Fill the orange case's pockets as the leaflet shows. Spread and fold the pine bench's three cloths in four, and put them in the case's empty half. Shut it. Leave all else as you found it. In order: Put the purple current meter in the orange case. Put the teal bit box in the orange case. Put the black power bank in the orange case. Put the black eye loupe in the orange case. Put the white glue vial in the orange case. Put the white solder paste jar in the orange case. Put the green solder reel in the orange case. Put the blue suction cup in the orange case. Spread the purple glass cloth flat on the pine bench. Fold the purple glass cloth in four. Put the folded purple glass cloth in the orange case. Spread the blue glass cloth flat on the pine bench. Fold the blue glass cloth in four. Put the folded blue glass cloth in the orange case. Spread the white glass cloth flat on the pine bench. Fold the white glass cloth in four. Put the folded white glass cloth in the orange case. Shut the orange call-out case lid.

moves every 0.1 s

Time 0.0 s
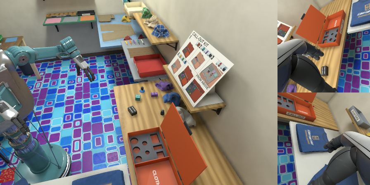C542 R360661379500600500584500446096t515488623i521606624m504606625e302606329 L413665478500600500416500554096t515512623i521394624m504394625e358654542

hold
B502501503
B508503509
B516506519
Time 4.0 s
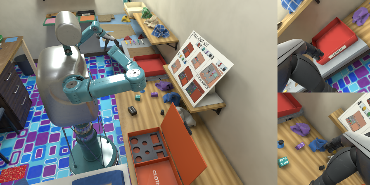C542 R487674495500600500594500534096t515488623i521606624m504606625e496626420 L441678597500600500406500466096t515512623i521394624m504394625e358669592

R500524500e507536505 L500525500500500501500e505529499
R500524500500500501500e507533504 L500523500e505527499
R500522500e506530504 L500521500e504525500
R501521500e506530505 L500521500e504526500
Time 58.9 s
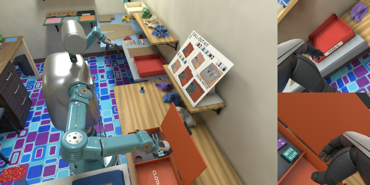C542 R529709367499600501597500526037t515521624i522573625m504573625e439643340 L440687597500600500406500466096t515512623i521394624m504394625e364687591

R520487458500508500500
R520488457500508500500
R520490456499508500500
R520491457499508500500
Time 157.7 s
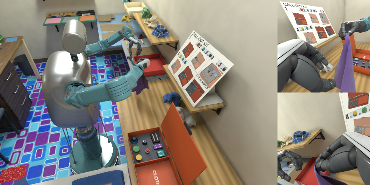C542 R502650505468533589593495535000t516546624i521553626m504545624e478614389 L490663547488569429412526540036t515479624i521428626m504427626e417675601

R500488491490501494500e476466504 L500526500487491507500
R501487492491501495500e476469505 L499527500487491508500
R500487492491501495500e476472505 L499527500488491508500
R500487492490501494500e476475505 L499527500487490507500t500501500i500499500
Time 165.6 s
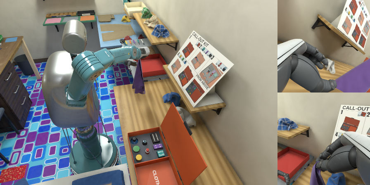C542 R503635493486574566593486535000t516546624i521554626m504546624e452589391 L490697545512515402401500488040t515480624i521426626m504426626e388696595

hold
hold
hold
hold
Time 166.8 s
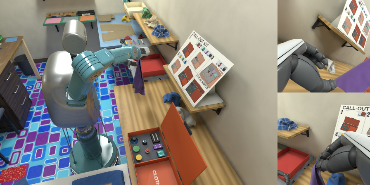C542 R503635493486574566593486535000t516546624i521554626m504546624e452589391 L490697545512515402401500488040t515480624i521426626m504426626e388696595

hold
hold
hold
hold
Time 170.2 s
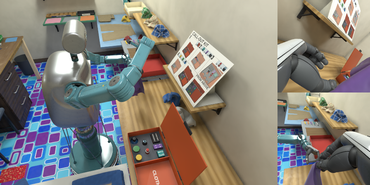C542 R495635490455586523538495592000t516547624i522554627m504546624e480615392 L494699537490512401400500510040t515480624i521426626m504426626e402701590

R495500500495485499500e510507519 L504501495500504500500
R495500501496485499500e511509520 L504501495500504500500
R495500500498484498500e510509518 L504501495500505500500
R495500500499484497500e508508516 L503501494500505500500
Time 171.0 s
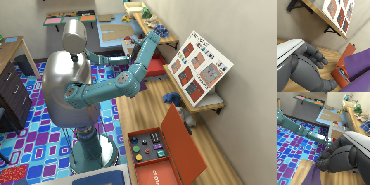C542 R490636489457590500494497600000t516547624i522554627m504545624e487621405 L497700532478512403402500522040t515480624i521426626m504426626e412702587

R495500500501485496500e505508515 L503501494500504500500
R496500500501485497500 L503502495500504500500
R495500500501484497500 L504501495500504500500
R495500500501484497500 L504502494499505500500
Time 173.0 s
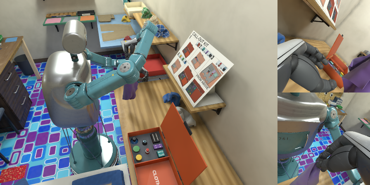C542 R484636488484597479420500560000t516547624i522554627m504545623e487622429 L501702524456509411410501544040t515480624i521426626m504426626e429701577

hold
hold
hold
hold
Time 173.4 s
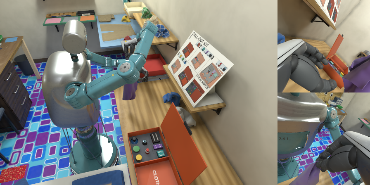C542 R484636488484597479420500560000t516547624i522554627m504545623e487622429 L501702524456510411410501544040t515480624i521426626m504426626e429701577

hold
hold
hold
hold
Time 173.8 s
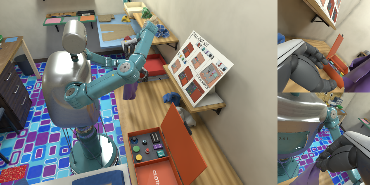C542 R484636488484597479420500560000t516547624i522554627m504545623e487622429 L501702524456510411410501544040t515480624i521426626m504426626e429701577

hold
hold
hold
hold
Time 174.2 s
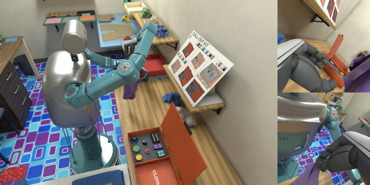C542 R484636488484597479420500560000t516547624i522554627m504545623e487622429 L501702524456510411410501544040t515480624i521426626m504426626e429701577

hold
hold
hold
hold
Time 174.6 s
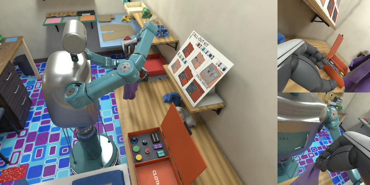C542 R484636488484597479420500560000t516547624i522554627m504545623e487622429 L501702524456510411410501544040t515480624i521426626m504426626e429701577

hold
hold
hold
hold
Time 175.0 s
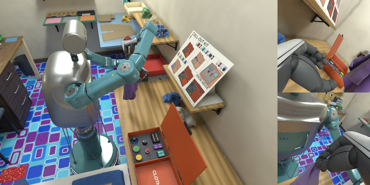C542 R484636488484597479420500560000t516547624i522554627m504545623e487622429 L501702524456510411410501544040t515480624i521426626m504426626e429701577

hold
hold
hold
hold
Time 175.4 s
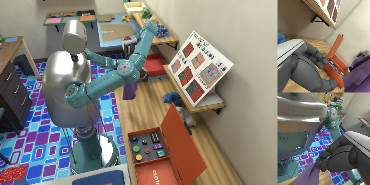C542 R484636488484597479420500560000t516547624i522554627m504545623e487622429 L501702524456510411410501544040t515480624i521426626m504426626e429701577

hold
L498500500500498500500
L495499499500495500500
L491497499500490500500
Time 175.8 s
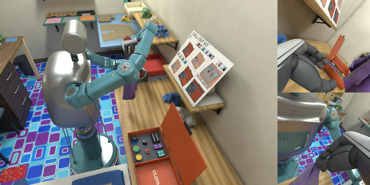C542 R484636488484597479420500560000t516547624i522554627m504545623e487622429 L500702523461510409408500540040t515480624i521426626m504426626e427702578

L488495499500486500500
L485494498500484500500e460505517
L484494498500484500500
L484494498499483500500
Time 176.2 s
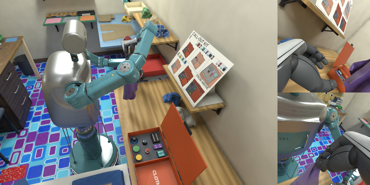C542 R484636488484597479420500560000t516547624i522554627m504545623e487622429 L495700523482510402402500518040t515481624i521426626m504426626e411704585

L484494497499483500500
L484494497499483500500
L485494497500483500500
L485495497500483500500
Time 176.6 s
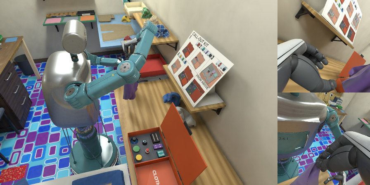C542 R484636488484596479420500560000t516547624i522554627m504545623e487622429 L490697521507510401400500493040t515481624i521426626m504426626e395702590

L486494494499485500500e481471523
L490494490499489500500e500457529
L493496495499491500500e512448530
L494496499499492499500e513454522
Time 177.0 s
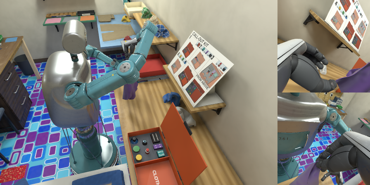C542 R484636488484596479420500560000t516547624i522554627m504545623e487622429 L486695519523509403403500477040t515481624i521426626m504426626e394685601

L494497501499491500500e510467513
L495499495500491501500e510482506
L495501489501492501500e510494502
L498501482e515503497
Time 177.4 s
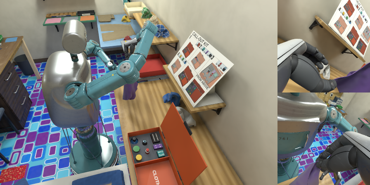C542 R484636488484596479420500560000t516547624i522554627m504545623e487622429 L484695516535509407406500465040t515481624i521426626m504426626e398676605

L502501478500498500500
L505502478
R501500500501500500500 L505502480
L504501485
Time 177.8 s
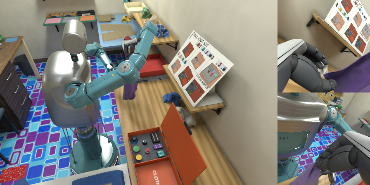C542 R484636488484597480420499560000t516547624i522554627m504545623e487622429 L486695508536509407407500464040t515481624i521426626m504426626e406681602

R500500500 L503500490
L501501495
hold
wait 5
Lt500496500i500505500m500505500
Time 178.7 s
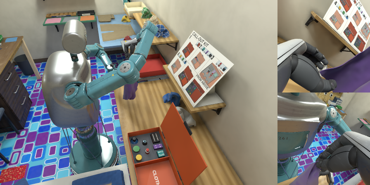C542 R484636488484597480420499560000t516547624i522554627m504545623e487622429 L486695506536509407407500464040t515481624i521426626m504426626e408682601

Lt500495500i500506500m500506500
Li500506500m500506500
Lt500496500i500506500m500506500
Lt500496500
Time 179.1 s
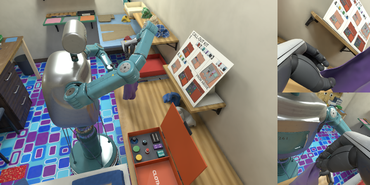C542 R484636488484597480420499560000t516547624i522554627m504545623e487622429 L486695506536509407407500464028t516476624i521433626m504433626e408682601

hold
Lt499500500
Lt500496499i500503499m500502499
Lt500498500i500504500m500504500
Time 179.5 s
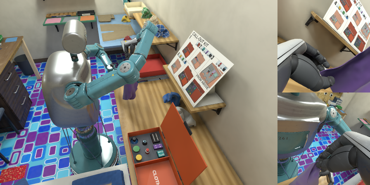C542 R484636488484597480420499560000t516547624i522554627m504545623e487622429 L486695506536509407407500464020t515472624i521437625m504436625e408682601

Lt500496500i500505500m500506500
Lt500497500i500505500
Lt500496501i500506500m500506500
Lt500496500i500506500m500506500
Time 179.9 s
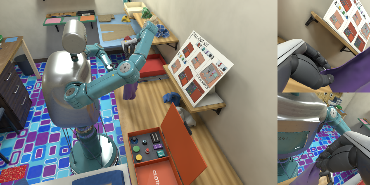C542 R484636488484597480420499560000t516547624i522554627m504545623e487622429 L486695506536509407407500464010t516468625i521444626m504443626e408682601

Lt500496500i500506500m500506500
Lt500494500i500505500m500505500
hold
Lt499495500i500505499m500505500
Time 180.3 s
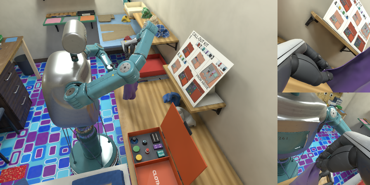C542 R484636488484597480420499560000t516547624i522554627m504545623e487622429 L486695506536509407407500464000t516463625i521448626m504449626e408682601

Lt499494499i500505498m500505499
Lt500493499
Li499503499
Lt501485495i498510496m501505497
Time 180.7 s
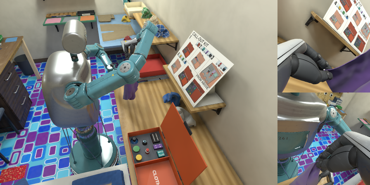C542 R484636488484597480420499560000t516547624i522554627m504545623e487622429 L486695506536509407407500464000t515461625i521448626m504452626e408682601

Lt503475489i498518492m501509495
Lt504469485i498522489m501511493
Lm502511494
Li499522490
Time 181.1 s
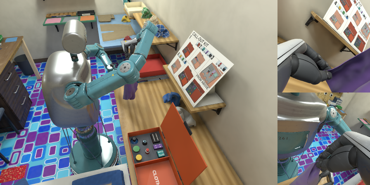C542 R484636488484597480420499560000t516547624i522554627m504545623e487622429 L486695506536509407407500464000t514460624i521450626m504454625e408682601

hold
hold
hold
Lt506472487
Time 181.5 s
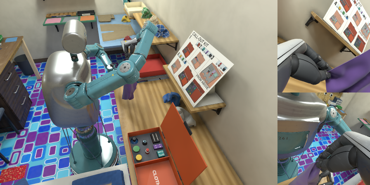C542 R484636488484597480420499560000t516547624i522554627m504545623e487622429 L486695506536509407407500464000t512458624i521452625m502453626e408682601

hold
hold
hold
hold
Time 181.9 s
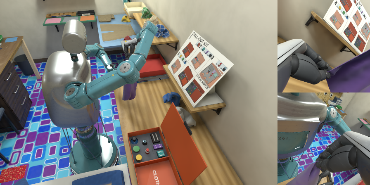C542 R484636488484597480420499560000t516547624i522554627m504545623e487622429 L486696506536509407407500464000t512457624i521452625m502452626e408682601

hold
hold
hold
hold
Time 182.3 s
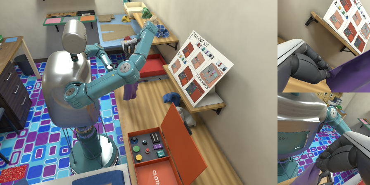C542 R484636488484597480420499560000t516547624i522554627m504545623e487622429 L486695506535509407407500464000t512457623i521452625m502452626e408682601

hold
hold
hold
hold
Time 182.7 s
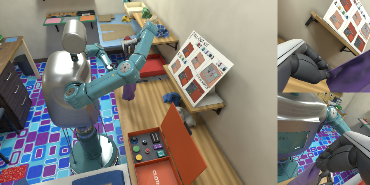C542 R484636488484597480420499560000t516547624i522554627m504545623e487622429 L486695506536509407407500464000t512457623i521452625m502452626e408682601

hold
hold
hold
hold
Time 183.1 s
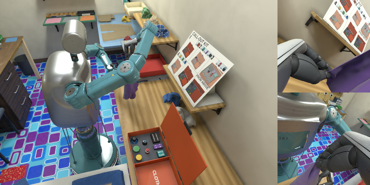C542 R484636488484597480420499560000t516547624i522554627m504545623e487622429 L486695506536509407407500464000t512457623i521452625m502452626e408682601

hold
hold
hold
hold
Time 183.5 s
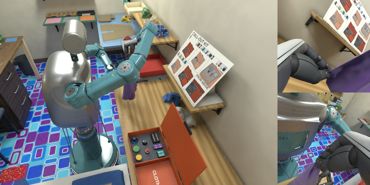C542 R484636488484597480420499560000t516547624i522554627m504545623e487622429 L486695506536509407407500464000t512457623i521452625m502452626e408682601

hold
hold
hold
hold
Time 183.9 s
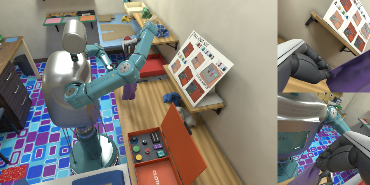C542 R484636488484597480420499560000t516547624i522554627m504545623e487622429 L486695506536509407407500464000t511457623i521452625m502452626e408682601

hold
hold
hold
hold
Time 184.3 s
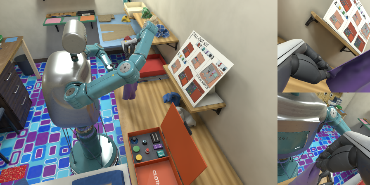C542 R484636488484597480420499560000t516547624i522554627m504545623e487622429 L486695506536509407407500464000t512457623i521452625m502452626e408682601

hold
hold
hold
hold
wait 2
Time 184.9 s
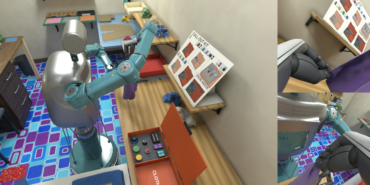C542 R484636488484597480420499560000t516547624i522554627m504545623e487622429 L486695506536509407407500464000t512457623i521452625m502452626e408682601

hold
hold
hold
hold
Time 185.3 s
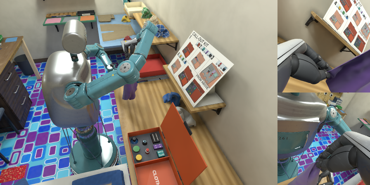C542 R484636488484597480420499560000t516547624i522554627m504545623e487622429 L486695506536509407407500464000t512456623i521452625m502451627e408682601

hold
hold
hold
hold
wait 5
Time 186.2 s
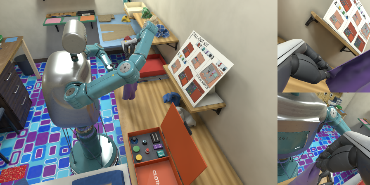C542 R484636488484597480420499560000t516547624i522554627m504545623e487622429 L486695506536509407407500464000t511456623i521452625m502452626e408682601

R499502498500501499500 L503498499502501500500
R499504496500502499500 L506496497504503499500
R498507493501503499500 L512493494508505497500
R498509491502505499500 L516491491511507496500
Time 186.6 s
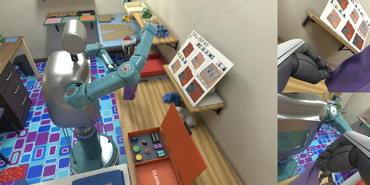C542 R483638486485597481422500563000t516547624i522554627m504545623e488623425 L489694505532514406405504468000t511456623i521452625m502452627e411680601

R497510489503506499500 L519489490512508496500
R497511488503506499500 L519488489513509496500
R497512488502506498500 L519487489513509496500e532465497
R497512488502506498500e501504472 L519488489513508496500e533459494
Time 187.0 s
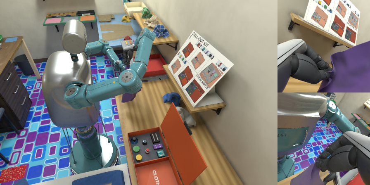C542 R482642482486598486428500569000t516547624i522555627m504545623e490626414 L496690500522529407403515482000t512457623i521452625m502451626e423669600

R497511487502506498500 L521488490513508496500e531456491
R496512487502506499500 L520488489513509496500
R495513487502506499500 L519488488514509496500t507473487
R496513488503506499500 L518489488514509496500e525457481
